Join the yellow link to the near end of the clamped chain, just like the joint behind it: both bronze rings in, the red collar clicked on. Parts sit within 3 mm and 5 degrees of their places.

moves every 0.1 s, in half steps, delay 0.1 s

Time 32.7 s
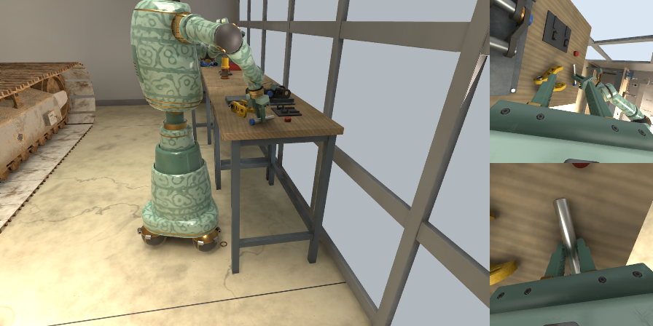C526 R519605574520597515558500419021e485512510 L498541653554564445513429431051e442547736

R498502500
R498502500
R498496500
hold
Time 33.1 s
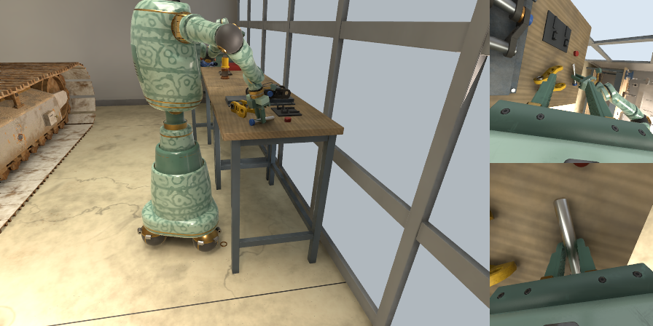C526 R518605574520597514558500419021e485512511 L498541653554564445513429431051e442547736

hold
hold
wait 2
R500498500500500500513
R500500500
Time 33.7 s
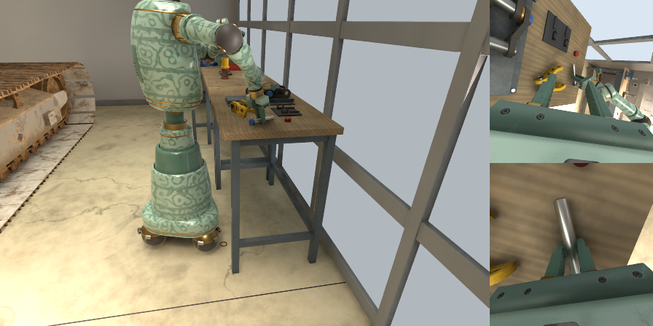C526 R518605574520597515558500419021e485512510 L498541653554564445513429431051e442547736

hold
hold
hold
hold
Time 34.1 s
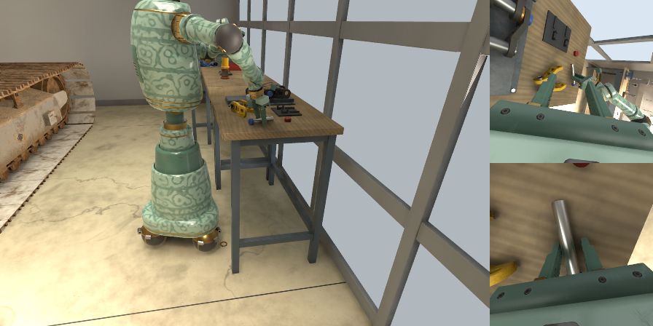C526 R519605574520597515558500419034e485512511 L498541653554564445513429431051e442547736

hold
hold
R498500500500500500540
R496496502500500500540
R496478502500500500540
